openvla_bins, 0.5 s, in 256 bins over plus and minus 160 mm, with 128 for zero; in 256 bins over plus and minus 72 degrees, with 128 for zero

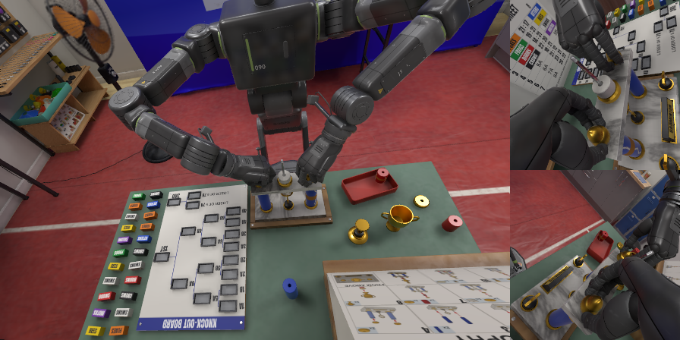R 11 33 696, 19 57 80, 94 -33 2, 19, tips 15 29 124, 25 62 125, 5 63 125, -10 43 56, -22 42 50. L 157 18 674, 18 58 79, 80 -56 23, 19, tips 14 -27 124, 25 -61 125, 5 -61 125, -10 -43 56, -22 -42 51. Base. Camera 1641, -18 -58 -80

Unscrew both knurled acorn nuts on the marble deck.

128 128 128 116 93 79 12 128 128 128 128 128 128 128 128 128 128 128 128 128 128 128 129 128 128 117 93 79 10 128 128 128 128 128 128 128 128 128 128 128 128 128 128 128 128 128 128
